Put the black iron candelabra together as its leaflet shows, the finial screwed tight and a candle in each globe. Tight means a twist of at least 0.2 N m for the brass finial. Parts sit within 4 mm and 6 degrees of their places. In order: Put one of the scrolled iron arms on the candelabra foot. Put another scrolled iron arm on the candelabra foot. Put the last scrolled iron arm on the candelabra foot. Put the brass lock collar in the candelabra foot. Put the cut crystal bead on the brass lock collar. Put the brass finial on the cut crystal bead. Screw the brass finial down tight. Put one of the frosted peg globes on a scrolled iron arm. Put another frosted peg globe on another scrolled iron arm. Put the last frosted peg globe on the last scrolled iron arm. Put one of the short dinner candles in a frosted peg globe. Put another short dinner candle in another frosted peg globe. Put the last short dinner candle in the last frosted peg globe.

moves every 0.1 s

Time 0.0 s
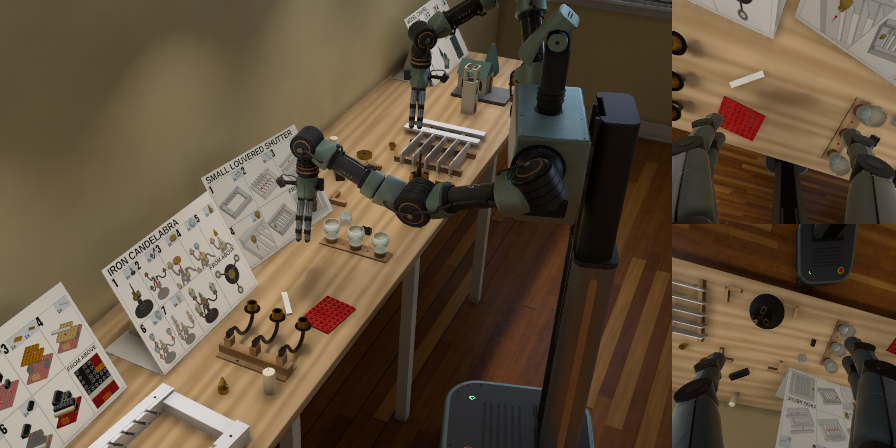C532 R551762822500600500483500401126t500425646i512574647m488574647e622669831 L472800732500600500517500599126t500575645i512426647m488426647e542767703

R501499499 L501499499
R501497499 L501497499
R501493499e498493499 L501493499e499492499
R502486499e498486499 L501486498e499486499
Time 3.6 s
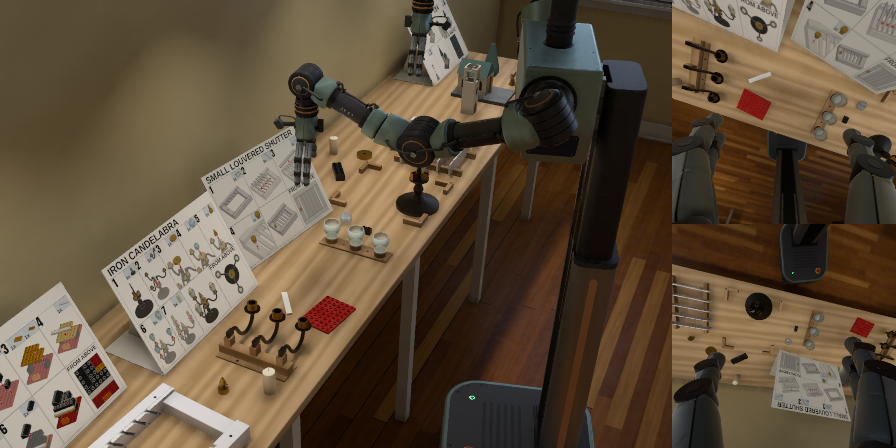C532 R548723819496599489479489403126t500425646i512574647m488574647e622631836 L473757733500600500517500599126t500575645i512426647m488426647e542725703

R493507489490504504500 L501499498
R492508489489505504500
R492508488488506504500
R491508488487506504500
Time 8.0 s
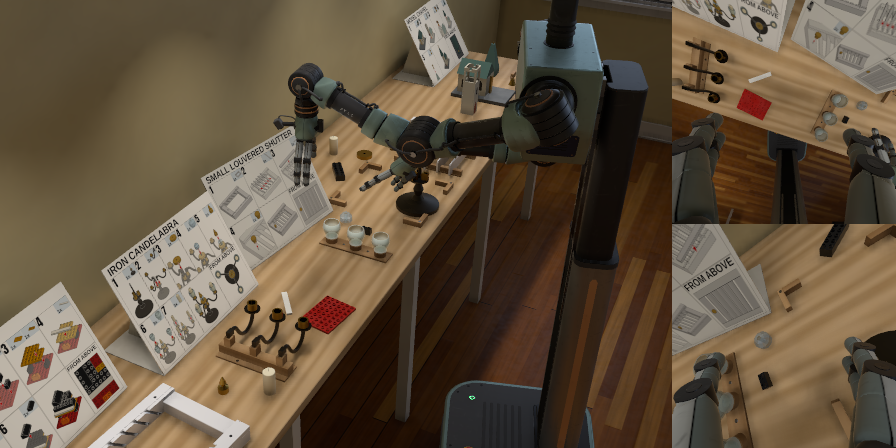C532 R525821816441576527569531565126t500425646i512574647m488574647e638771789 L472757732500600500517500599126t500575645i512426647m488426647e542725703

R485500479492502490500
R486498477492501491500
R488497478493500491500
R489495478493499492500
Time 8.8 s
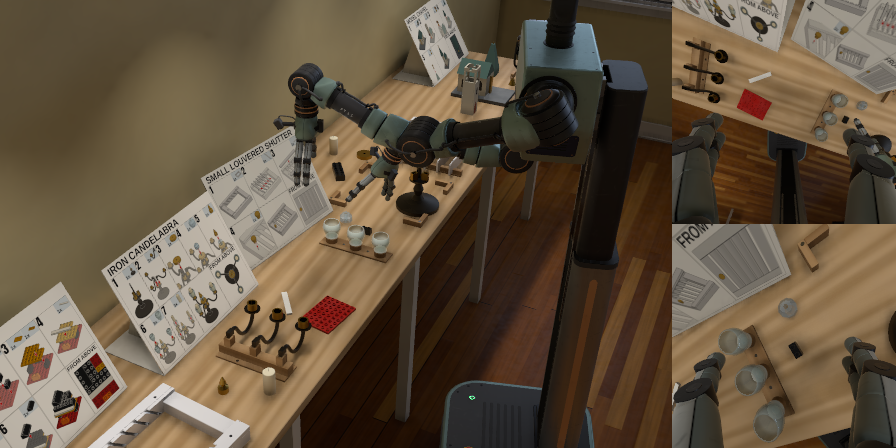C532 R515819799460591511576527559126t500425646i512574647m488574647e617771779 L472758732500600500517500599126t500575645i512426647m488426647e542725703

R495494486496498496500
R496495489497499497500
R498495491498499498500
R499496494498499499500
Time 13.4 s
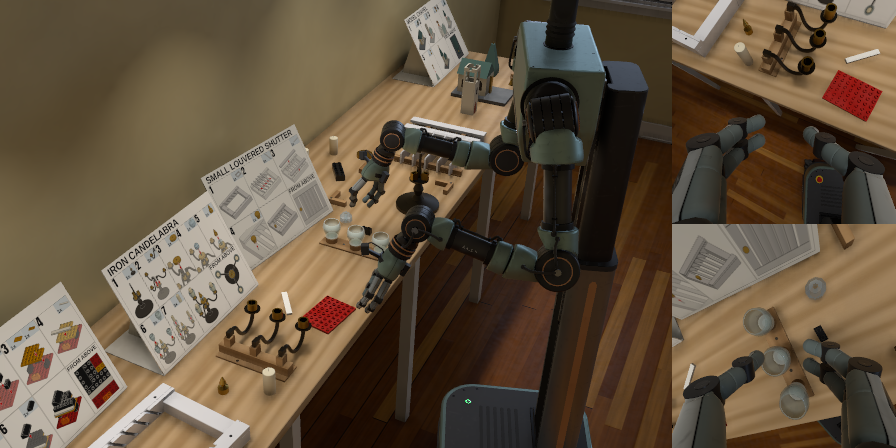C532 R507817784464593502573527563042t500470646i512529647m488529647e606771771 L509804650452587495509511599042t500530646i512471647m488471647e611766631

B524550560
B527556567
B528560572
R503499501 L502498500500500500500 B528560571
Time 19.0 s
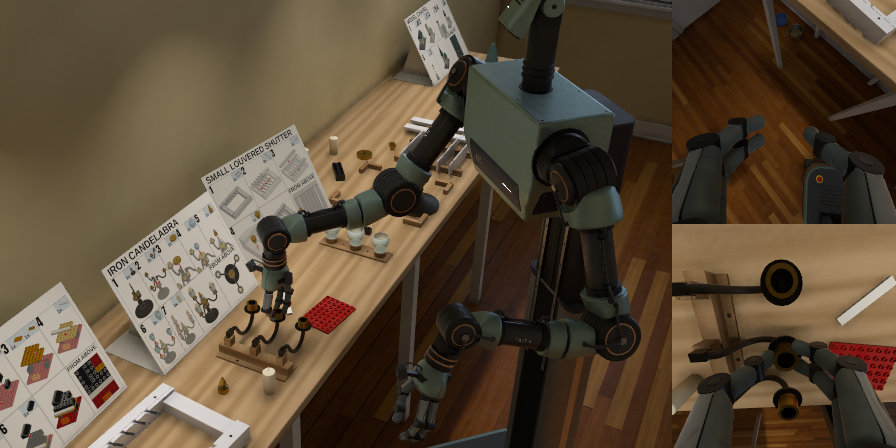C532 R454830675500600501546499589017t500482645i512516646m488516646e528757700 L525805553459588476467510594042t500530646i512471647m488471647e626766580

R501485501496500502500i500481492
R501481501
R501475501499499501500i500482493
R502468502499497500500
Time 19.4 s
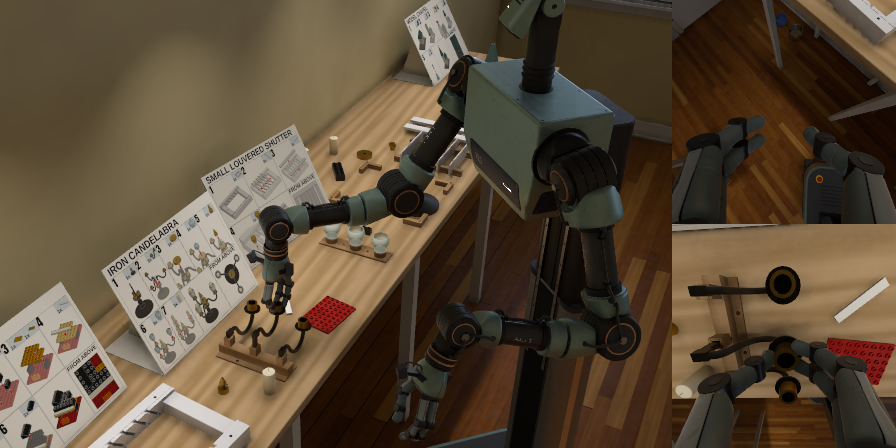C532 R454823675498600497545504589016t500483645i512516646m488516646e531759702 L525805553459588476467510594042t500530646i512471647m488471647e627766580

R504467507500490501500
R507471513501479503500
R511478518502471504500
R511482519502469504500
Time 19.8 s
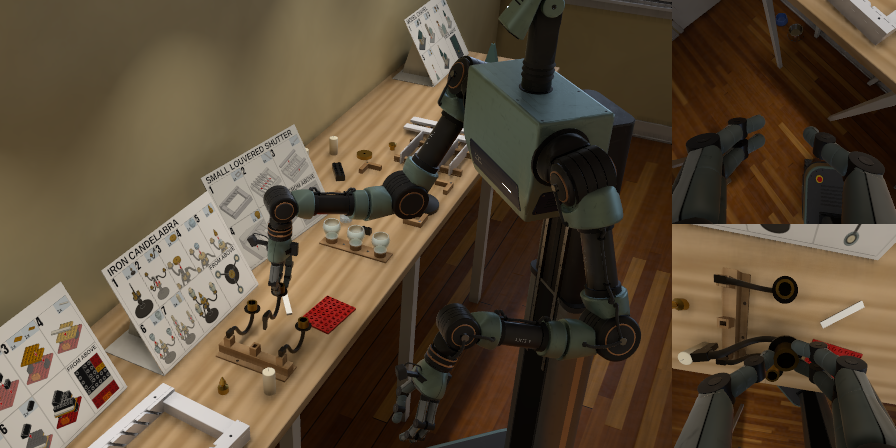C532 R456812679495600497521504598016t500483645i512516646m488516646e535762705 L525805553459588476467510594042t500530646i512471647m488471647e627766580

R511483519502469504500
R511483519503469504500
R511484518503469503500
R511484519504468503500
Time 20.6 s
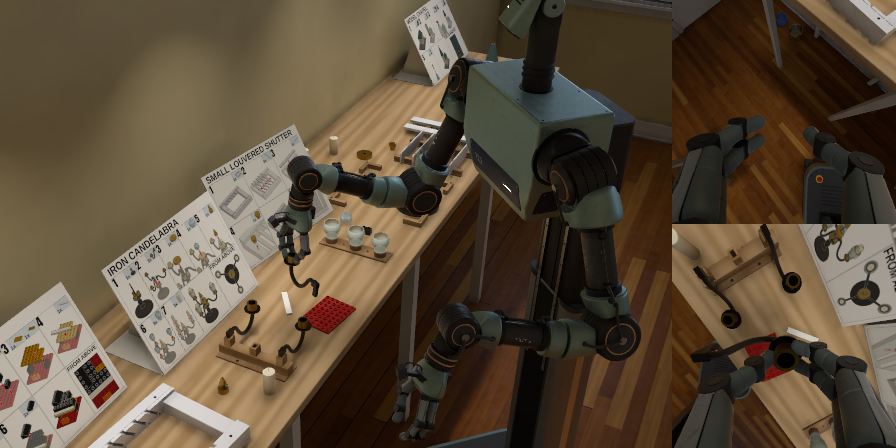C532 R464799694486599499437492577016t500483645i512516646m488516646e544767719 L525805553459588476467510594042t500530646i512471647m488471647e626766580

R510483519505469503500
R511484518505469503500
R511484518506469503500
R511484519507469503500
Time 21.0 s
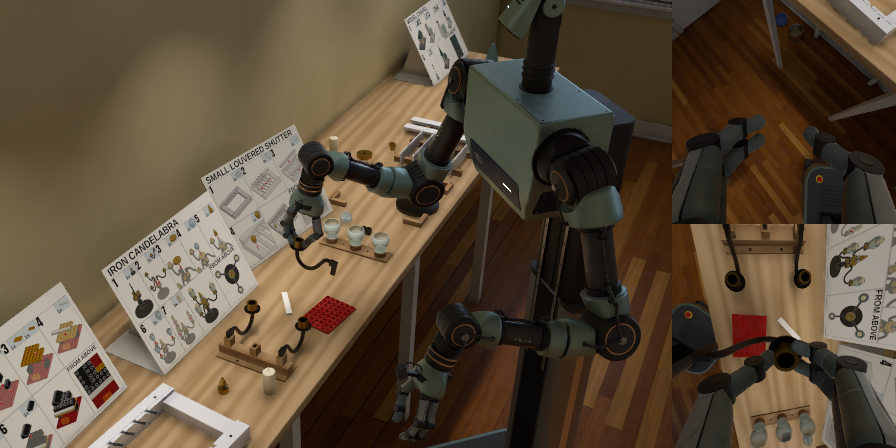C532 R468793702481598500411483542016t500483645i512516646m488516646e547767729 L525805553459588476467510594042t500530646i512471647m488471647e626766580

R511484519507470503500
R511484519507470503500
R511484518507470503500
R511483518508470503500
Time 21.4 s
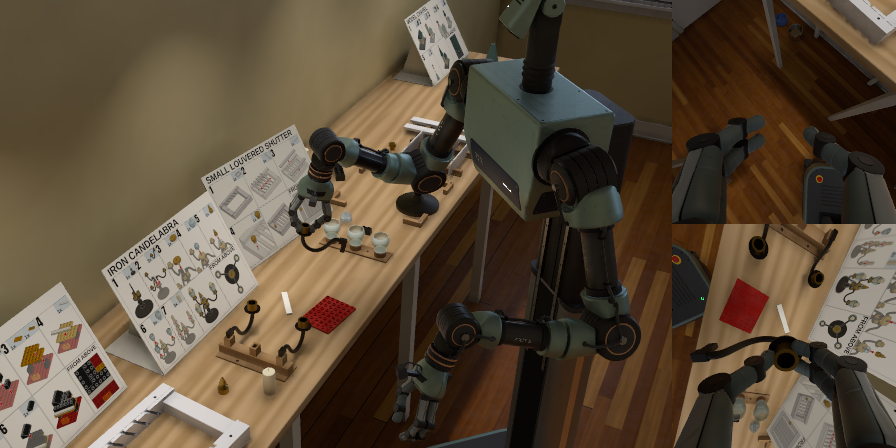C532 R472787709476597501403476499016t500483645i512516646m488516646e549764743 L525805553459588476467510594042t500530646i512471647m488471647e626766580

R511483518508470502500
R511484519509469502500
R511484519509469503500
R511484518509470503500
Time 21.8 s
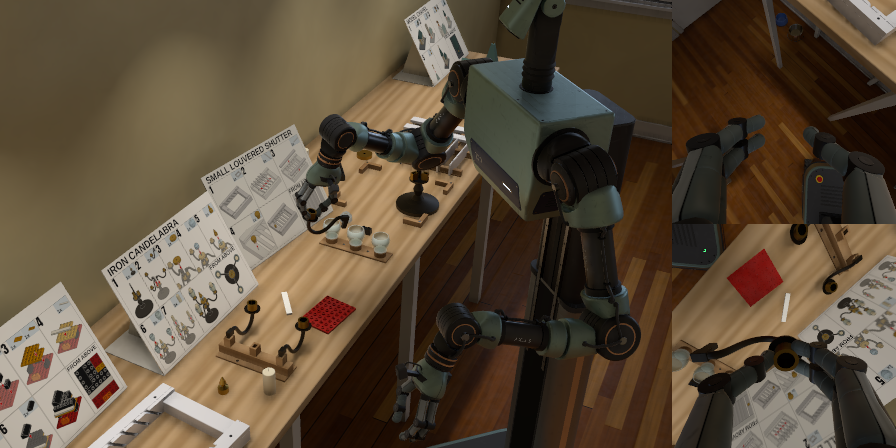C532 R476781717472596501414476455016t500483645i512516646m488516646e551756760 L525805553459588476467510594042t500530646i512471647m488471647e626766580

R511484518509471502500
R510485516509475502500
R508487513507479502500
R506490510506484501500
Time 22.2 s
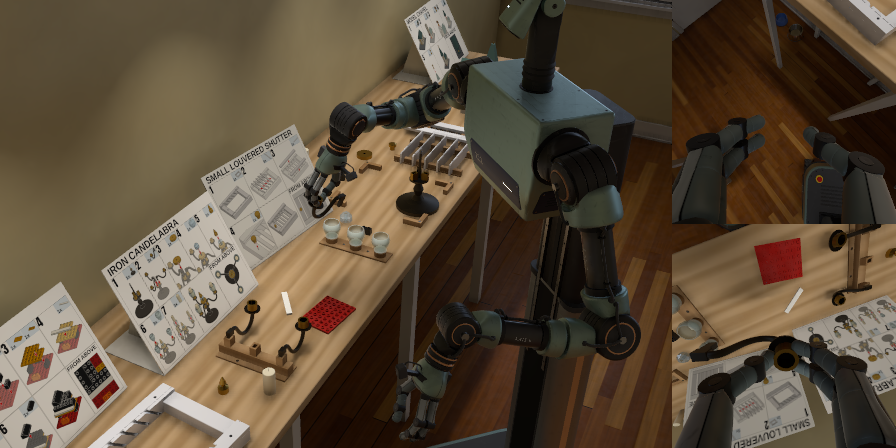C532 R479775723468595502435480427016t500483645i512516646m488516646e550735780 L525805553459588476467510594042t500530646i512471647m488471647e626766580

R505493506504490500500
hold
R502498500500499500500
hold
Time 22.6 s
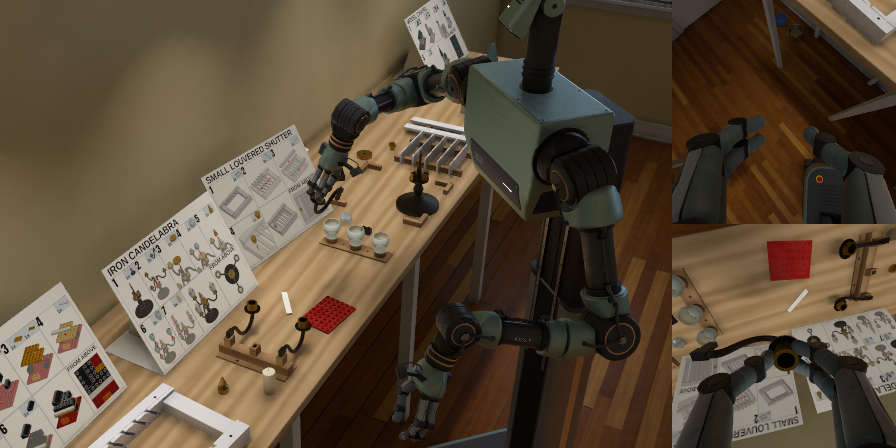C532 R481774725468595502444483419016t500483645i512516646m488516646e548725786 L525805553459588476467510594042t500530646i512471647m488471647e626766580

hold
hold
B500498497
B499493486
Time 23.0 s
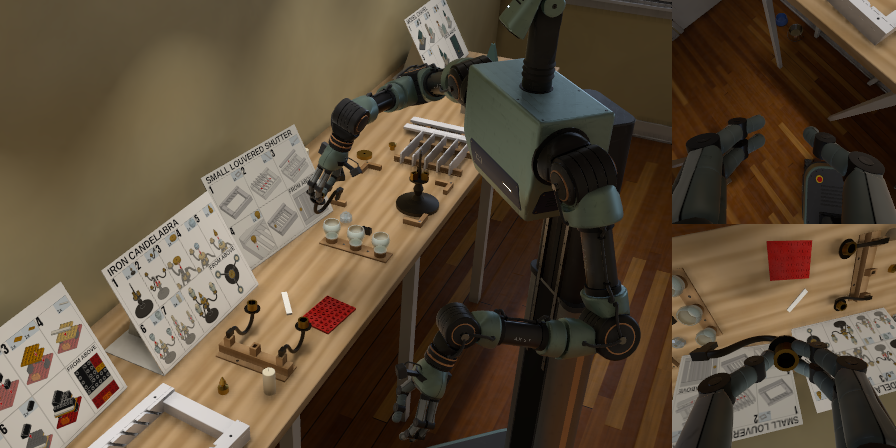C532 R481774725468595502444483419016t500483645i512516646m488516646e549724786 L524805553459588476467510594042t500530646i512471647m488471647e626766580

B497485471
B494477456
B492470444
B491464433
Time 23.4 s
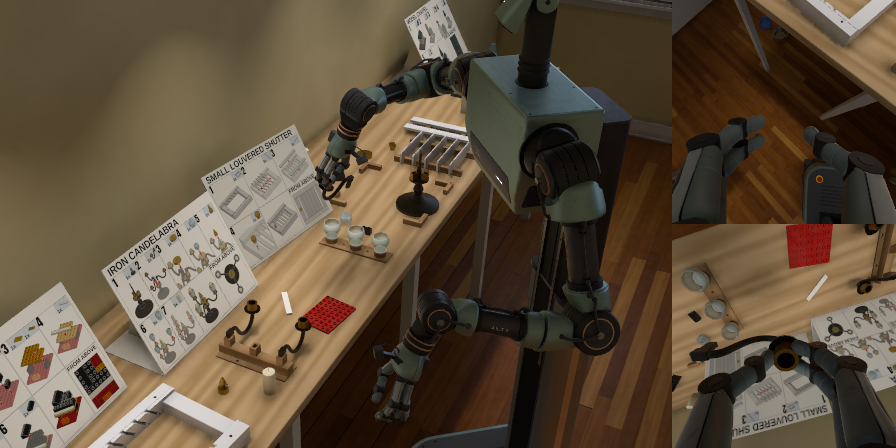C532 R486773742468595506437483424016t500483645i512516646m488516646e562724800 L514805567457588480475510596042t500530646i512471647m488471647e616766586

B490460426
B490459422
B490460424
B490462426
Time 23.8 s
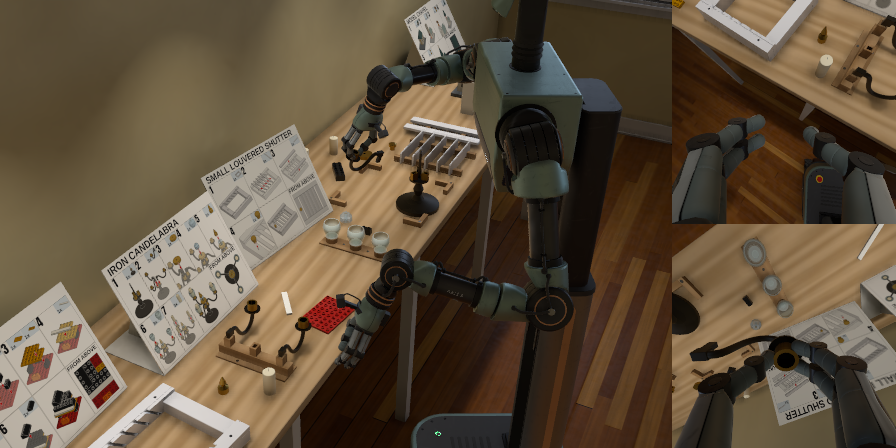C532 R504774783470595512423483439016t500483645i512516646m488516646e592724824 L495804606454588489496510599042t500530646i512471647m488471647e598766603

B491466435
B493471445
B495477457
B496486472
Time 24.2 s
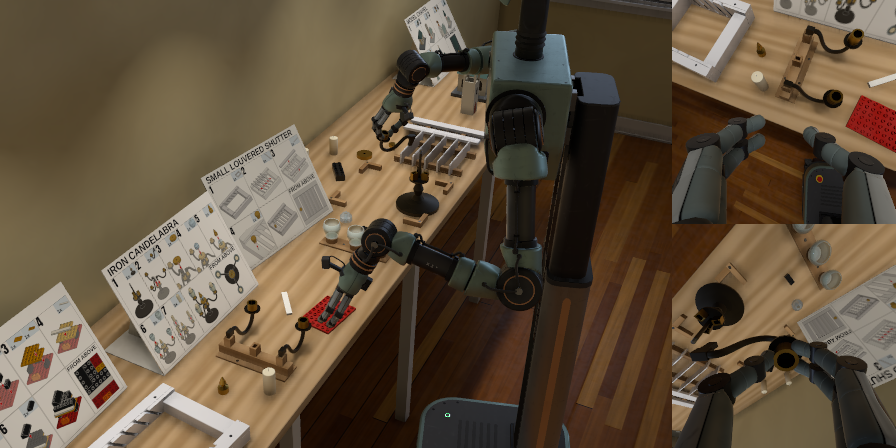C532 R529774815472595517413483455016t500483645i512516646m488516646e617724837 L486804643452588498515510598042t500530646i512471647m488471647e588766618

B498494487
hold
hold
hold
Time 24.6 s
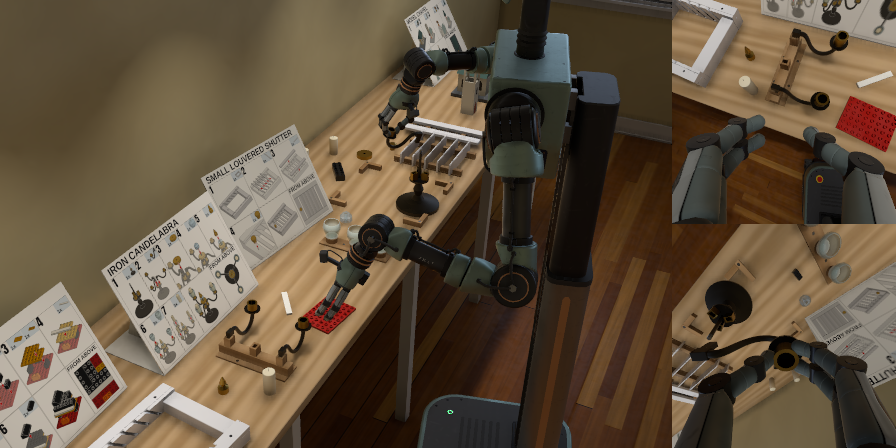C532 R532774818473595518412483457016t500483645i512516646m488516646e621725838 L485805647452588499517510598042t500530646i512471647m488471647e587766620

hold
hold
hold
hold
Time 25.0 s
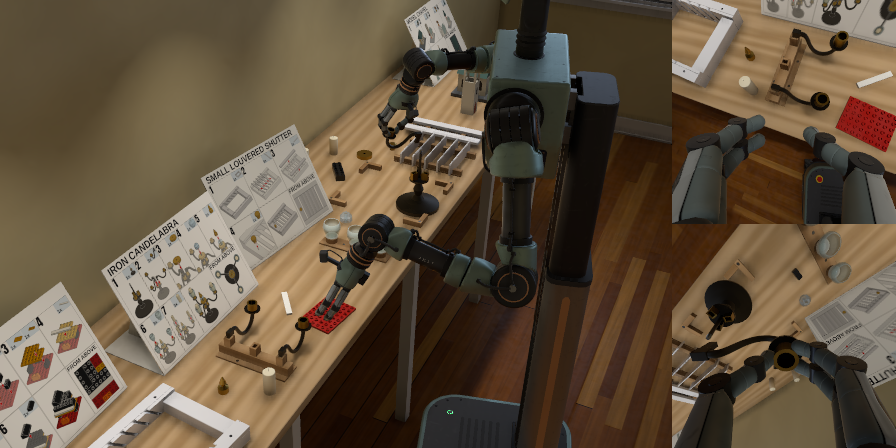C532 R532774818473595518412483457016t500483645i512516646m488516646e621724838 L485804647452588499517510598042t500530646i512471647m488471647e587766620

hold
hold
hold
R498510502498499497500
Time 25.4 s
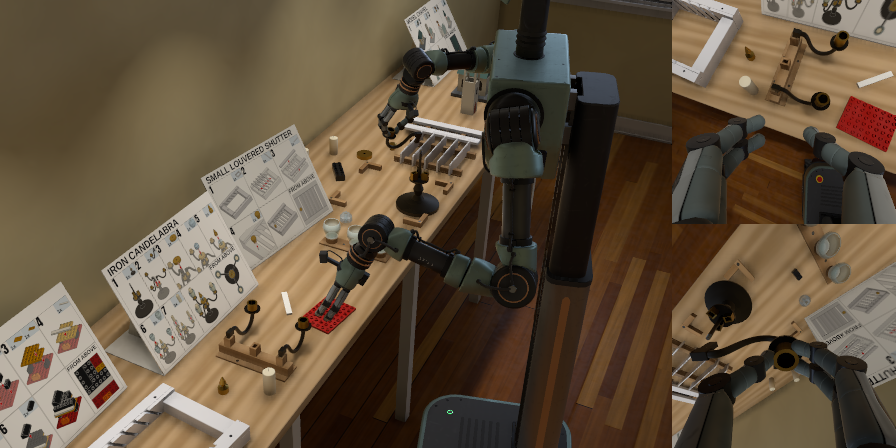C532 R532774818473595518412483456016t500483645i512516646m488516646e621725838 L485805647452588499517510598042t500530646i512471647m488471647e587766620

R495523504496499493500
R491536505494498490500t500524488m500480491
R489543505493498487500
R489546504492497487500
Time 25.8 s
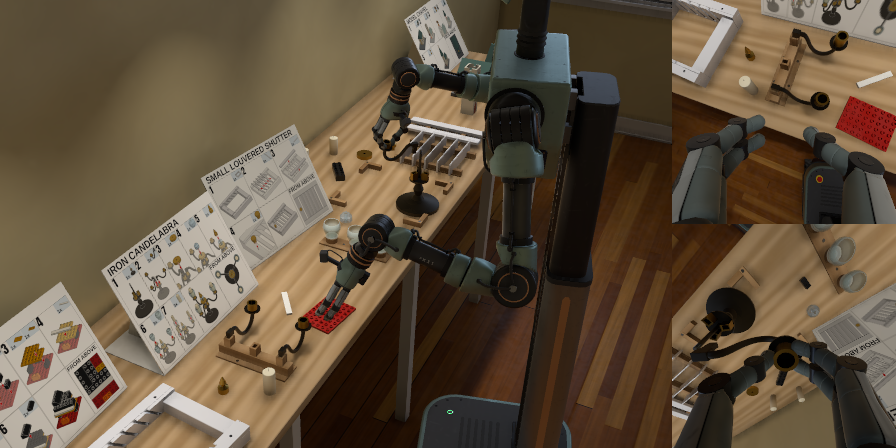C532 R528787820485598509411491455016t500483645i512516646m488516646e614748822 L485804647452588499517510598042t500530646i512471647m488471647e587766620

R491543503493497488500
R498533504496498491500
R504521504498499496500
R508511505
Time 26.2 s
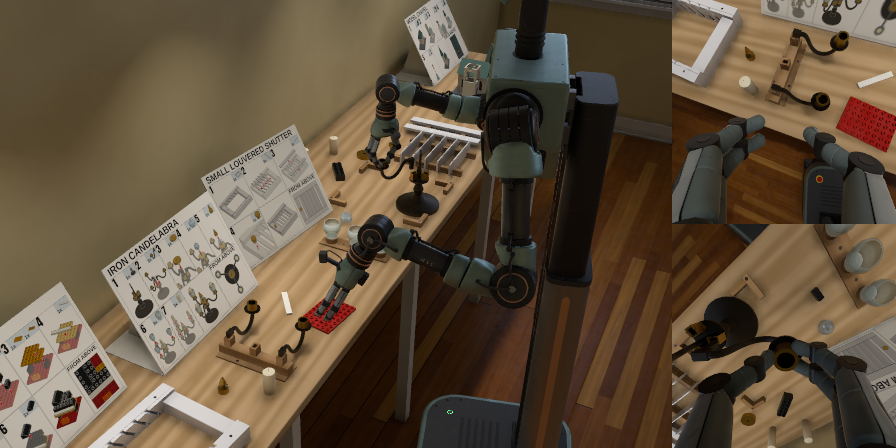C532 R526802821498600501412499453016t500483645i512516646m488516646e606757813 L485805647452588499517510598042t500530646i512471647m488471647e587766620

R508506504500500500500
hold
hold
hold
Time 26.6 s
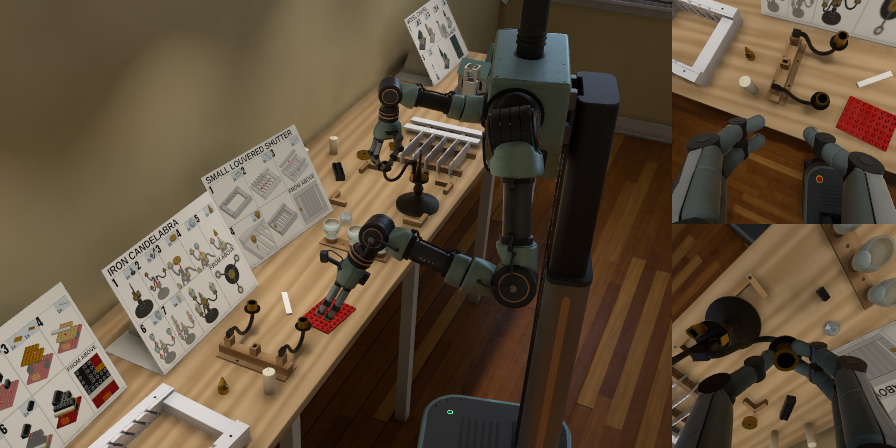C532 R528804823498600501412499453016t500483645i512516646m488516646e608756813 L485804647452588499517510598042t500530646i512471647m488471647e587766620

hold
R501500499500501499500
R501502499499501498500
R501503499
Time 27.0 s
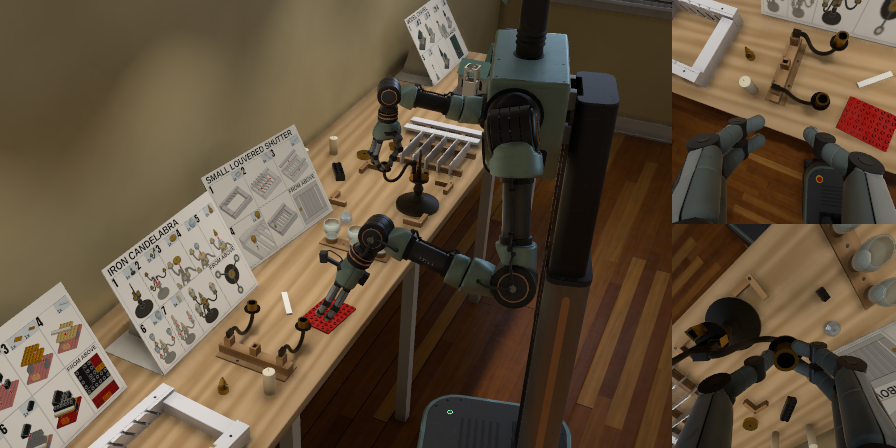C532 R528804822499600500411499454016t500483645i512516646m488516646e607757813 L485805647452588499517510598042t500530646i512471647m488471647e587766620

R501503500500500499500
R501504499
R500505499
R500505499
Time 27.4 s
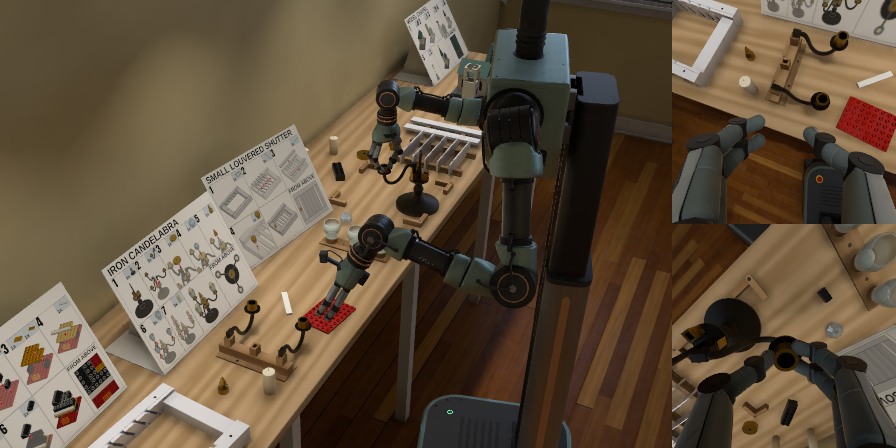C532 R528807822500600500411500454016t500483645i512516646m488516646e606758811 L485805647452588499517510598042t500530646i512471647m488471647e587766620

R501506499
R501506499
R502507500
R502506500
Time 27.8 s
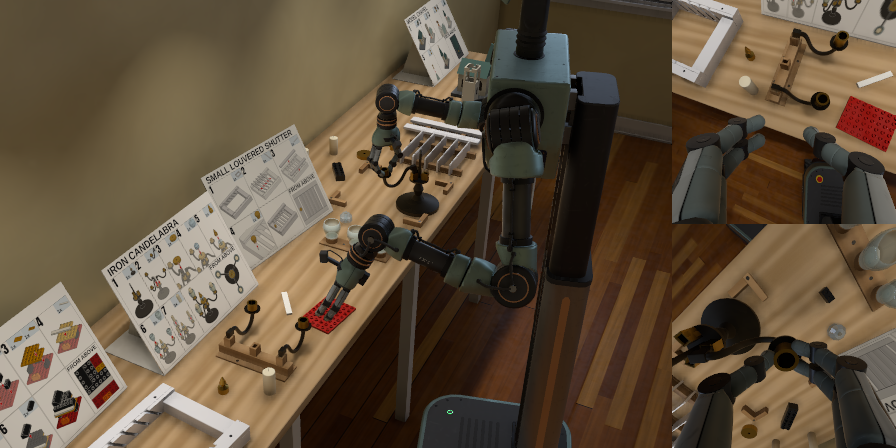C532 R528810823500600500411500454016t500483645i512516646m488516646e606759810 L485805647452588499517510598042t500530646i512471647m488471647e587766620

R502505500
hold
hold
hold
R501499499t500513495i500491497m500490496
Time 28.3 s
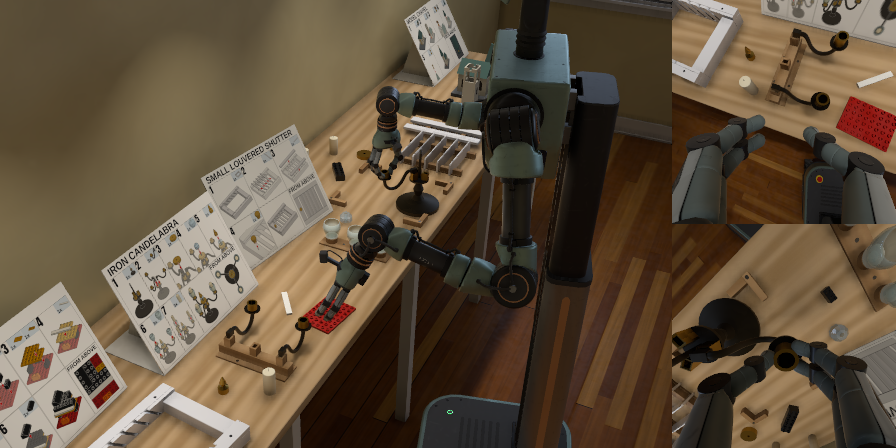C532 R528811823500600500411500454016t500483645i512516646m488516646e607759810 L485805647452588499517510598042t500530646i512471647m488471647e587766620

Rt500501500i500499500m500499500
Rt500498500i500501500m500501500
Rt500497500i500502500m500502500
R501499500t500497499i500503499m500503499
Rt500494500i500507500m500507500
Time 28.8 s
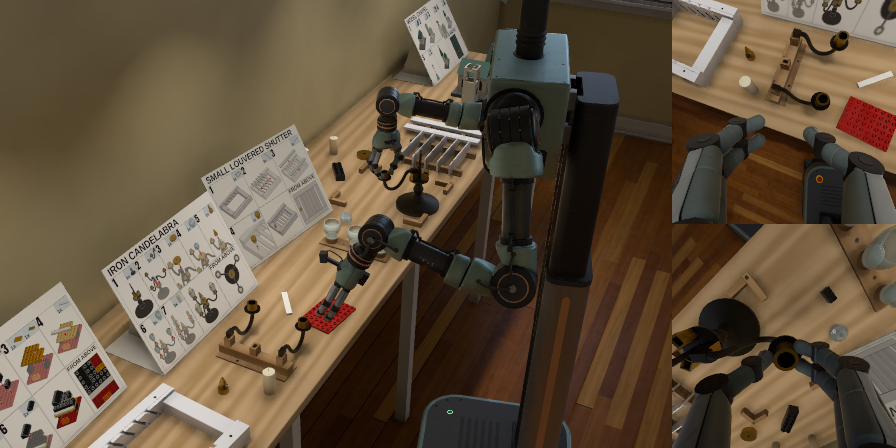C532 R528812822500600500411500454023t500479645i512519647m488519646e607759809 L485805647452588499517510598042t500530646i512471647m488471647e587766620

Ri500508500m500507500
Ri500506500
Rt500498500i500502500m500502500
hold
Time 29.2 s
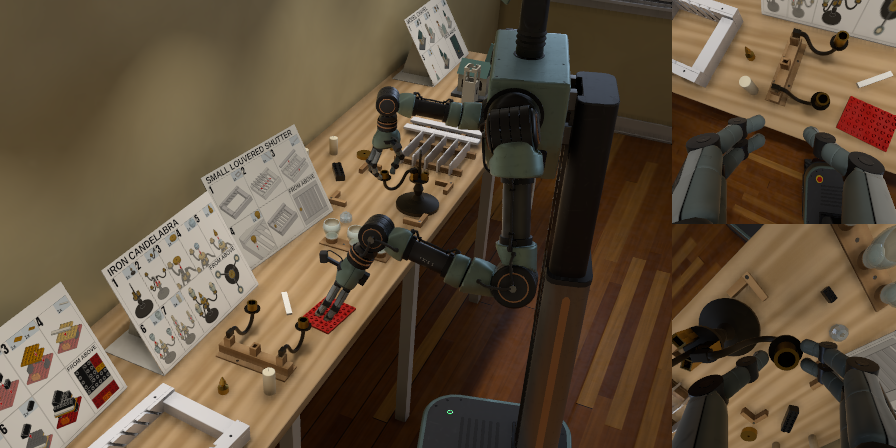C532 R528812823500600500411500454034t500474646i512526646m488526647e607759809 L485805647452588499517510598042t500530646i512471647m488471647e587766620

R501493500502500502500t500499500
R502481499504500506500
R497471496508500511500
R489464493511499515500
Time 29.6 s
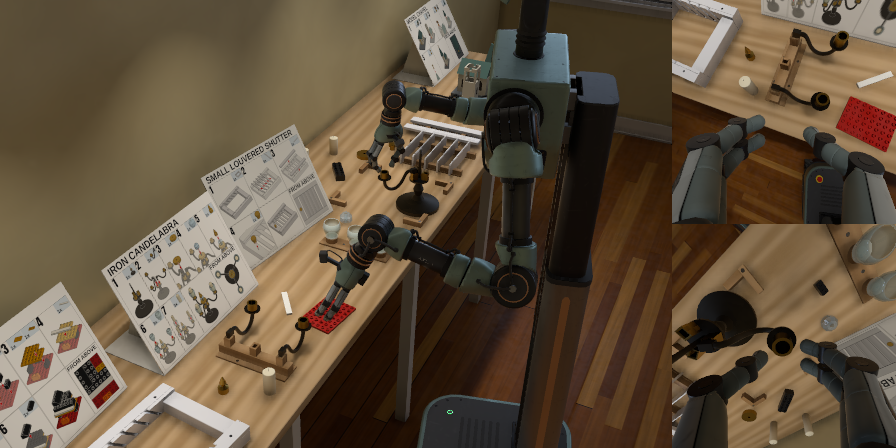C532 R528805822492599506412496454035t500474645i512525646m488526646e611757812 L485805647452588499517510598042t500530646i512471647m488471647e587766620

R476475488510498515500
R464497484505497511500
R456517482502497508500
R454526482500496506500
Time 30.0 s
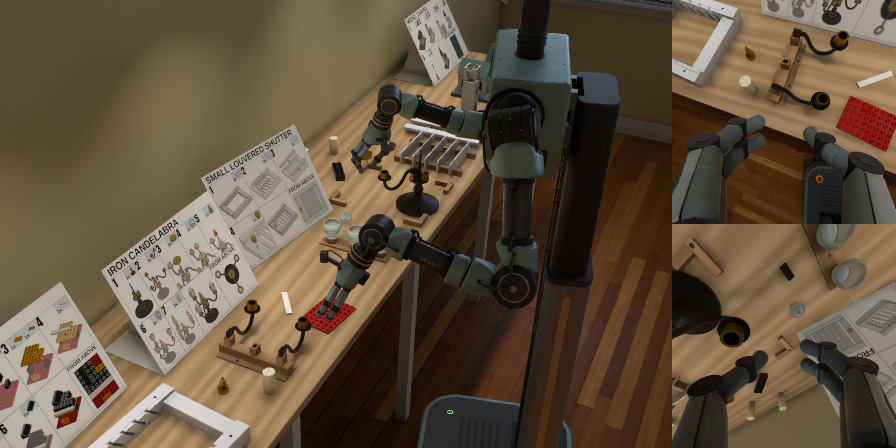C532 R511804816474596514415485449035t500474645i512525646m488526646e605764801 L485805647452588499517510598042t500530646i512471647m488471647e587766620

R456529483499496505500
R459528484499496504500
R464525485499497504500
R471520488499498504500
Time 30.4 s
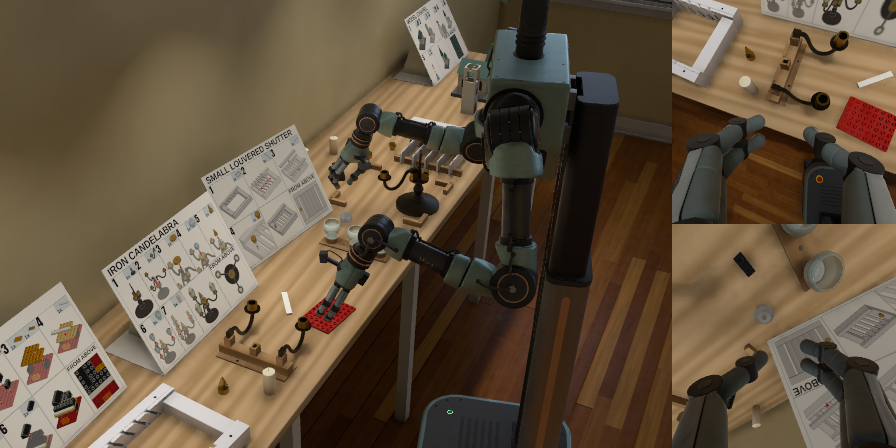C532 R496813810469594511418480446035t500474645i512525646m488526646e592768787 L485805647452588499517510598042t500530646i512471647m488471647e587766620

R480514492
R488508495500499502500
R494504497
hold
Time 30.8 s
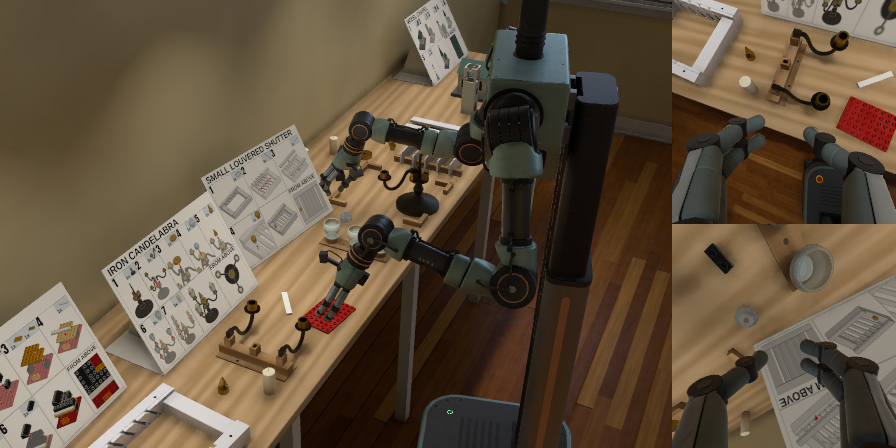C532 R490818808466594511420478445035t500474645i512525646m488526646e587767784 L485805647452588499517510598042t500530646i512471647m488471647e587766620

hold
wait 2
B500500501
B503505508
B507513521
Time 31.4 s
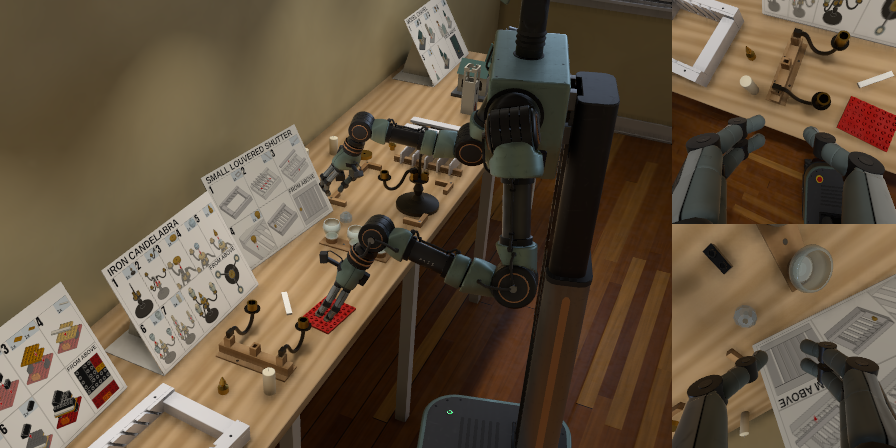C532 R489818808466594510420477444035t500474645i512525646m488526646e586767783 L485805646452588499517510598042t500530646i512471647m488471647e587766619

B512523536
B516532551
B520539562
R499498496 B522545572
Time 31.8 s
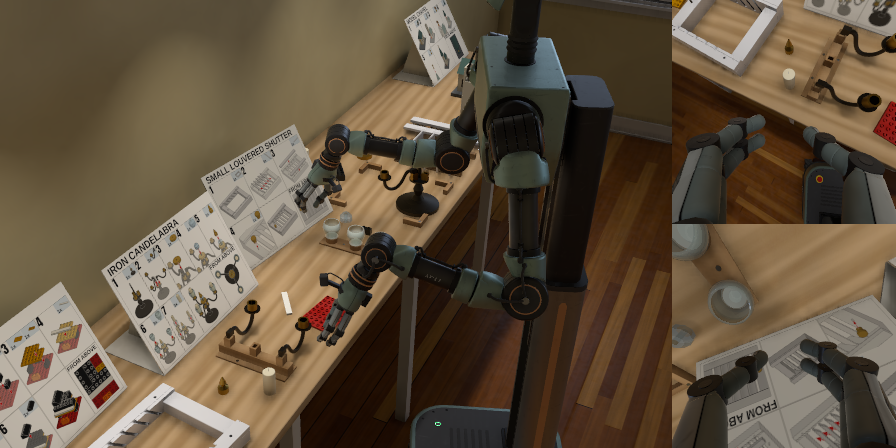C532 R468818779465594505429477434035t500474645i512525646m488526646e567767768 L486804619453588492503510599042t500530646i512471647m488471647e590766606

B523547575
B523547576
B522546573
B520542568
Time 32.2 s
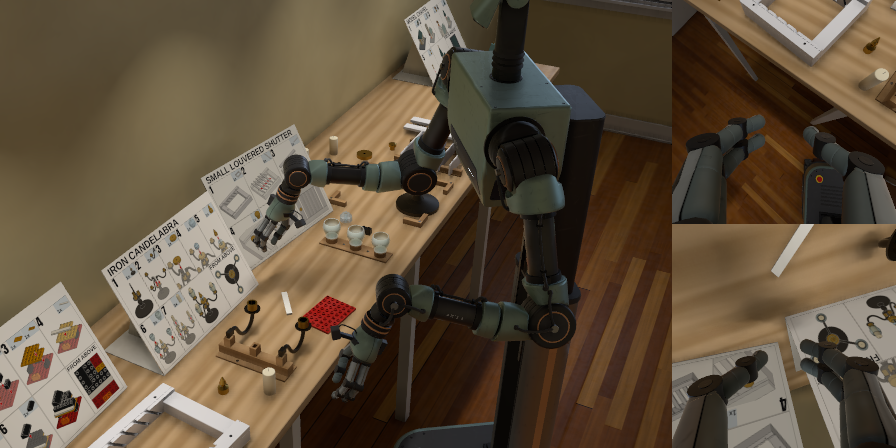C532 R442818728465594498444477420035t500474645i512525646m488526646e542767740 L495805576456588483482510598042t500530646i512471647m488471647e600766586

B517535557
B514527545
B510519530
B505510516
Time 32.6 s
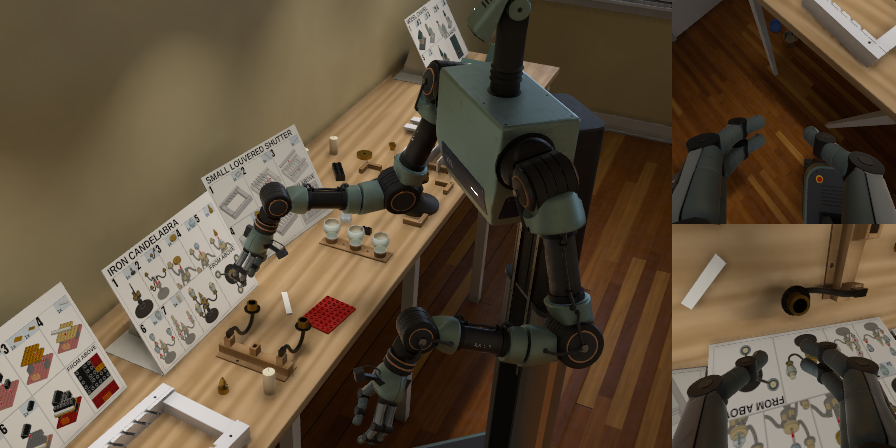C532 R433818694465594494455478413035t500474645i512525646m488526646e530767719 L505805550458588477469510595042t500530646i512471647m488471647e608766575

hold
hold
hold
hold
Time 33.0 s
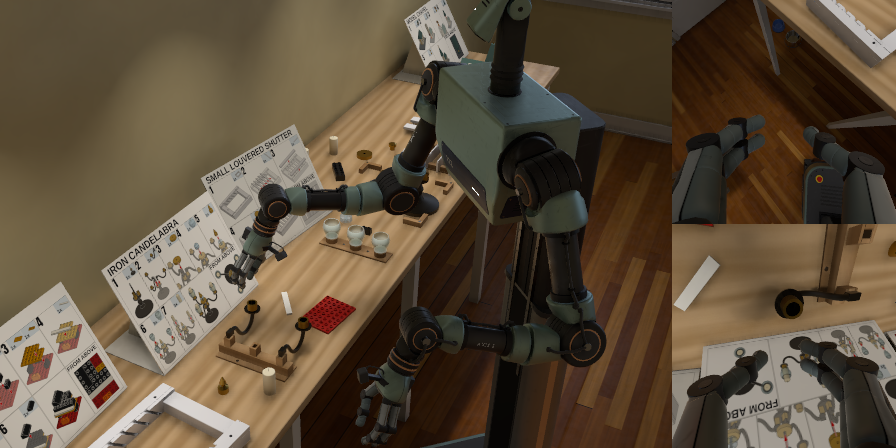C532 R433818693465594493456477413035t500474645i512525646m488526646e530767719 L506804550458588476468510594042t500530646i512471647m488471647e608766575

hold
hold
hold
hold
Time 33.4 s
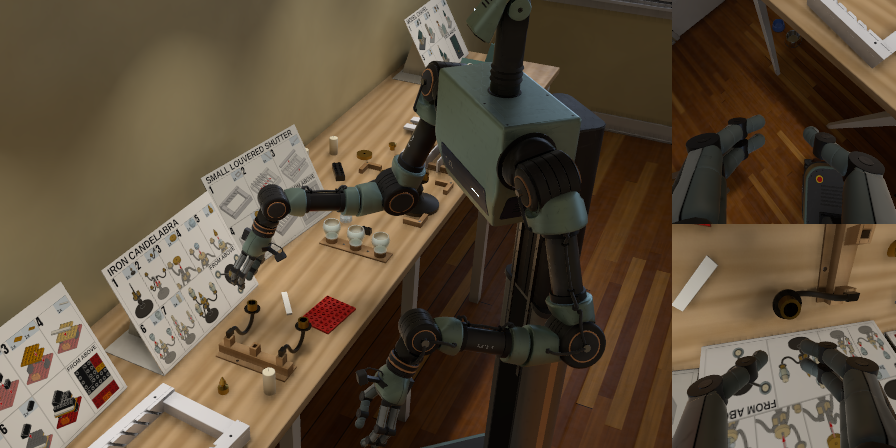C532 R432818693465594493456477413035t500474645i512525646m488526646e529767718 L506805549458588477468510594042t500530646i512471647m488471647e608766575

hold
hold
R503500495501499494500t500496500i500504500m500503500
R506501489501499488500
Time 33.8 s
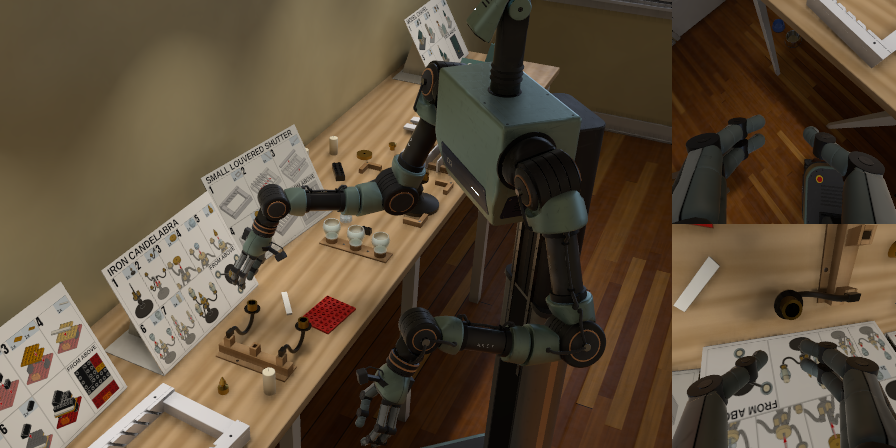C532 R433818693468595493456479413036t500473645i512526646m488526646e528767717 L506805550458588476468510594042t500530646i512471647m488471647e608766575

R507501484501499484500i500503500
R509503483502498482500
R507502486502498484500
R506501490501499489500
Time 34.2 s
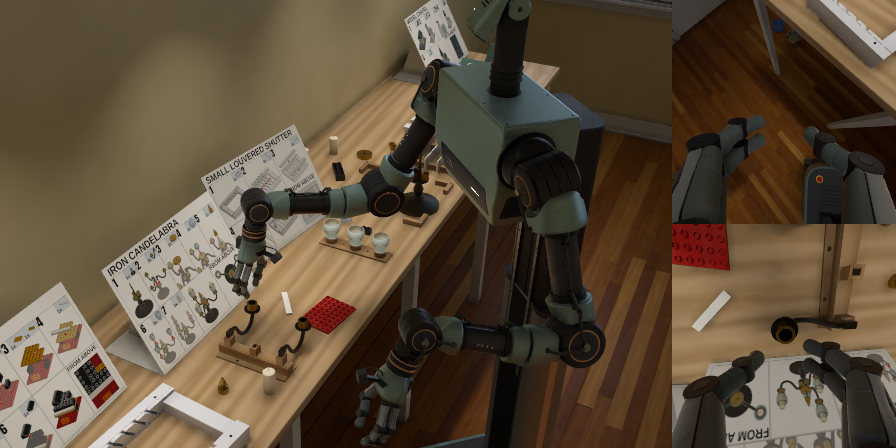C532 R436820687488599495455490411042t500470645i512529646m488529647e519763710 L506805549458588477468510594042t500530646i512471647m488471647e608766575

R504499495500499493500
R504499497500499496500
R502499499500500498500
hold
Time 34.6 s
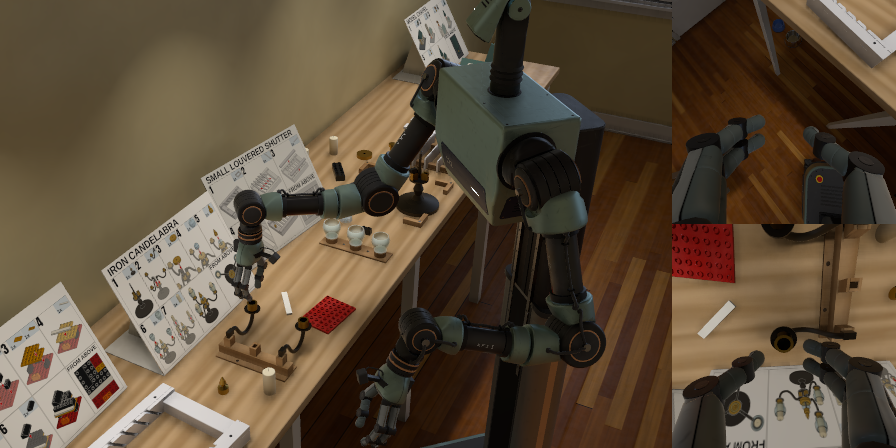C532 R437820684498600495455495411042t500470645i512529646m488529647e516762708 L506805549458588477468510594042t500530646i512471647m488471647e608766575

hold
hold
R501508500
R501517500
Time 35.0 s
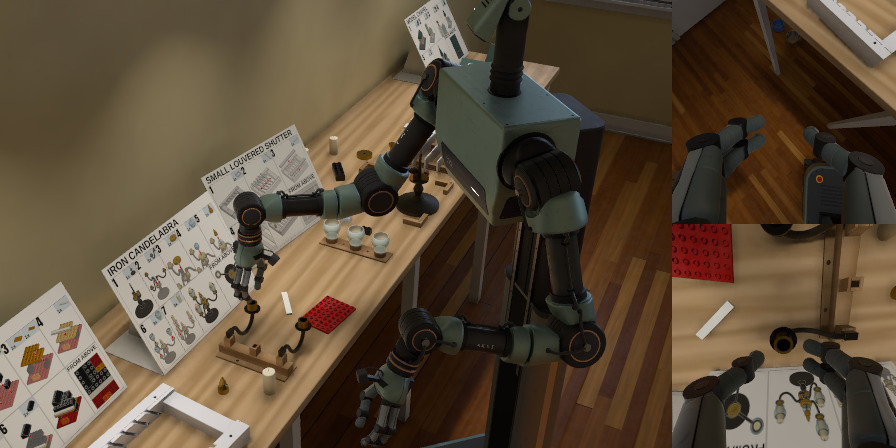C532 R437821684498600495454495411042t500470645i512529646m488529647e516761707 L506805549458588477468510594042t500530646i512471647m488471647e608766575

R502521500
R501519500
R501515500
R500509501
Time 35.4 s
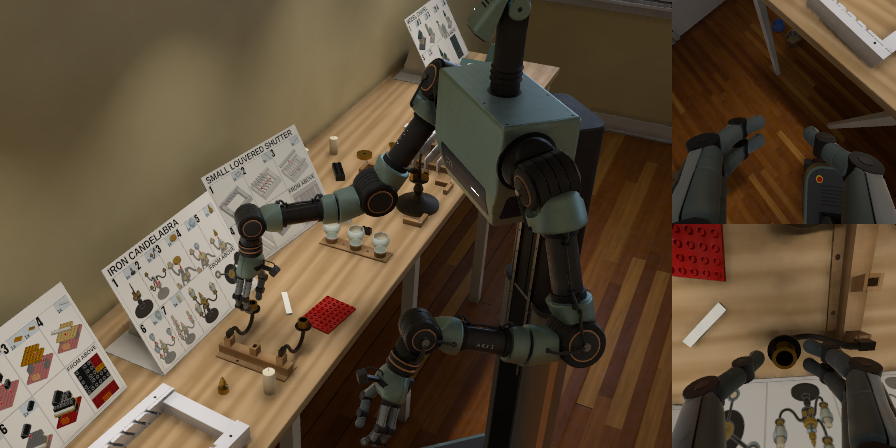C532 R438830684498600495454495411042t500470645i512529646m488529647e515761707 L506805549458588477468510594042t500530646i512471647m488471647e608766575

R500504501
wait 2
Rt500504500i500496500m500496500
Rt500505500i500495500m500495500
Rt500505500m500495500
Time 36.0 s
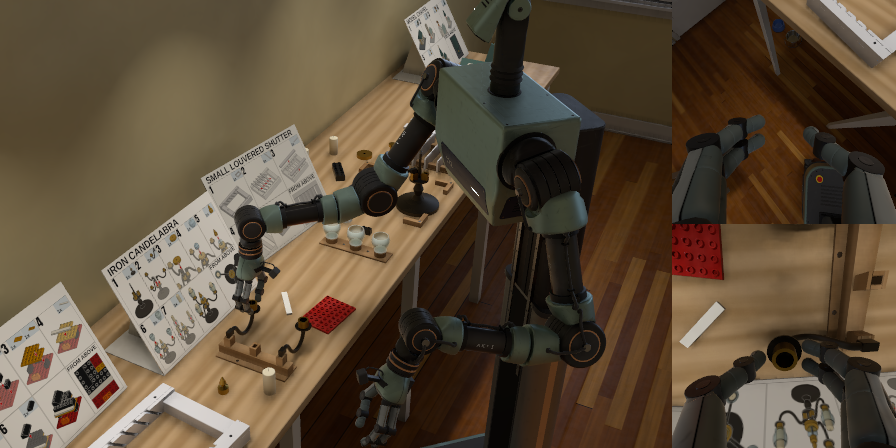C532 R437831684498600495455495411039t500471645i512527646m488527647e515761707 L506805549458588477468510594042t500530646i512471647m488471647e608766575

Rt500505500i500495500m500495500
Rt500505500i500495500m500495500
Rt500505500i500495500m500495500
Rt500505500i500495500m500495500
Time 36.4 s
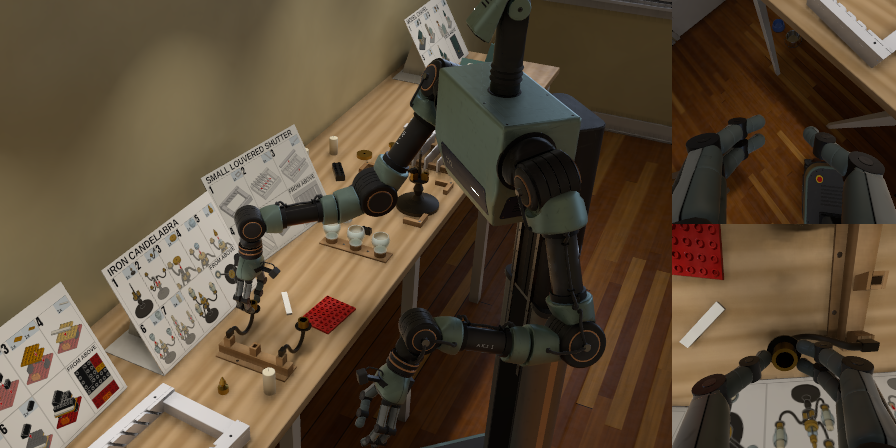C532 R437831684498600495455495411027t500478645i512521646m488521647e515761707 L506805549458588477468510594042t500530646i512471647m488471647e608766575

Rt500505500i500495500m500495500
Rt500499500i500495500m500495500
R501499500t500499500i500500501m500495500
Rt500510497i500494498m500494498
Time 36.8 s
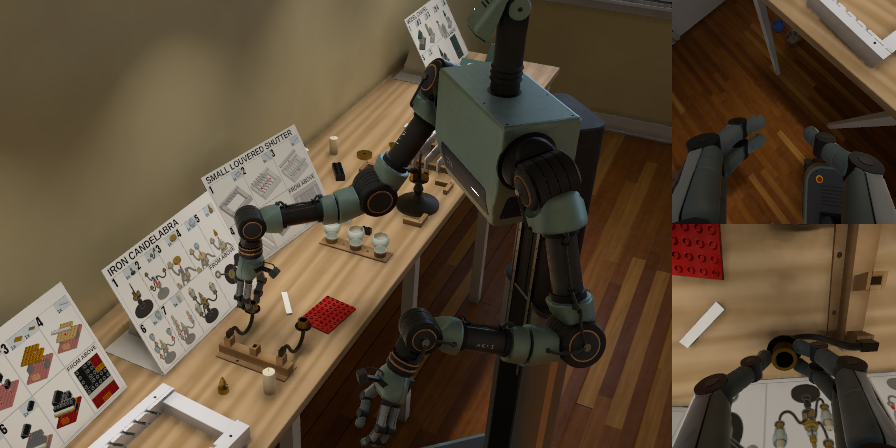C532 R437830684498600495455495411021t500478646i512518647m488516647e515761707 L506805549458588477468510594042t500530646i512471647m488471647e608766575

Rt500521492i500487495m500488495
R501498501t500522491i500486494m500487494
R501494500498500501500t500519492i500487495m500488495
R501489500496500502500i500486495m500487495
